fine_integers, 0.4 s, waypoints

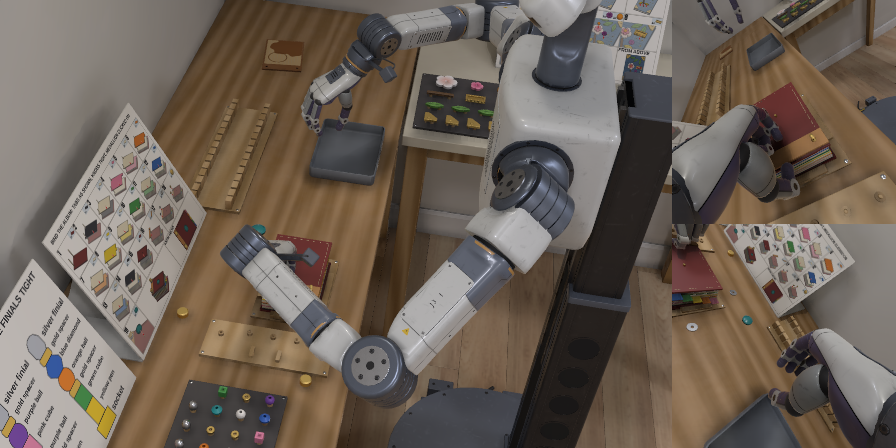R 455 -263 173, 0 0 -100, 87 50 0, 31, tips 15 24 124, 21 70 126, 4 70 125, -12 70 121, -27 72 109. L 460 121 69, -17 -5 -98, 1 100 -5, 20, tips 16 -22 106, 17 -71 108, 6 -44 70, -10 -41 62, -21 -40 54. Base. Camera 230 1342 1325, 9 -75 -66, -98 -17 6
45549,-26277,17257,-15713,-27176,42,3076,1485,2397,12430,2130,6976,12564,397,6971,12528,-1239,7033,12141,-2741,7241,10920,45953,12124,6875,-196,-29658,782,2015,1624,-2244,10601,1701,-7134,10766,612,-4386,6984,-989,-4112,6216,-2148,-3991,5448,0,0,0

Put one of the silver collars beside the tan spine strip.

45572,-26265,17232,-15714,-27177,39,3057,1461,2418,12433,2127,6983,12562,400,6978,12524,-1234,7042,12137,-2767,7210,10921,51287,7794,10146,-64,-30492,484,1910,1649,-2342,10661,1701,-7034,10766,612,-4386,7384,-989,-4027,6554,-2106,-3891,5770,-1,8,1
